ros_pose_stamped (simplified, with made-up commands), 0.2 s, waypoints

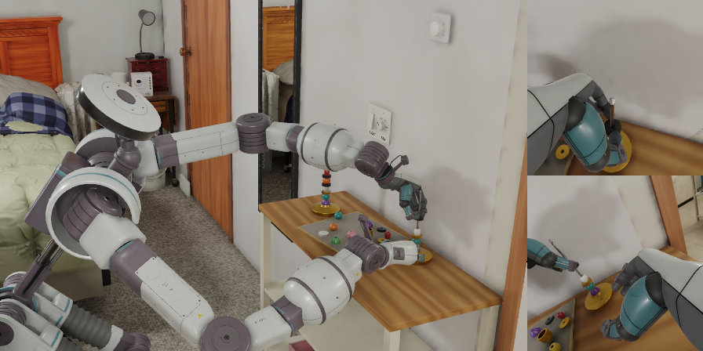R 941 -106 900, 14 85 -50, 99 -16 -1, 59, tips 22 19 153, 30 98 155, 6 98 154. L 1046 9 956, 31 -41 -86, -65 -75 13, 14, tips 24 -33 133, 26 -81 135, 9 -55 85. Base. Camera 370 -1829 1787, 10 93 -34, 99 -10 0
right_pose: {position: {x: 0.9410, y: -0.1060, z: 0.9001}, orientation: {x: -0.662, y: -0.559, z: -0.378, w: 0.326}}
right_gripper: {position: 0.0587}
right_thumb: {thumb_x: 0.0216, thumb_y: 0.0186, thumb_z: 0.1532}
right_index: {index_x: 0.0297, index_y: 0.0976, index_z: 0.1548}
right_middle: {middle_x: 0.0059, middle_y: 0.0979, middle_z: 0.1543}
left_pose: {position: {x: 1.0459, y: 0.0086, z: 0.9559}, orientation: {x: 0.908, y: -0.323, z: 0.221, w: 0.148}}
left_gripper: {position: 0.0138}
left_thumb: {thumb_x: 0.0242, thumb_y: -0.0334, thumb_z: 0.1331}
left_index: {index_x: 0.0259, index_y: -0.0805, index_z: 0.1351}
left_middle: {middle_x: 0.0085, middle_y: -0.0546, middle_z: 0.0848}
base: {forward: 0.0000, left: 0.0000, turn_left: 0.000}

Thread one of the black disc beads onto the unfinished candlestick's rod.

right_pose: {position: {x: 0.9400, y: -0.1068, z: 0.9000}, orientation: {x: -0.664, y: -0.559, z: -0.376, w: 0.324}}
right_thumb: {thumb_x: 0.0217, thumb_y: 0.0185, thumb_z: 0.1532}
right_index: {index_x: 0.0297, index_y: 0.0974, index_z: 0.1548}
right_middle: {middle_x: 0.0059, middle_y: 0.0984, middle_z: 0.1545}
left_pose: {position: {x: 1.0459, y: 0.0086, z: 0.9259}, orientation: {x: 0.909, y: -0.321, z: 0.222, w: 0.149}}
left_gripper: {position: 0.0122}
left_thumb: {thumb_x: 0.0240, thumb_y: -0.0343, thumb_z: 0.1324}
left_index: {index_x: 0.0259, index_y: -0.0795, index_z: 0.1351}
left_middle: {middle_x: 0.0085, middle_y: -0.0545, middle_z: 0.0846}
base: {forward: -0.0001, left: -0.0004, turn_left: 0.000}
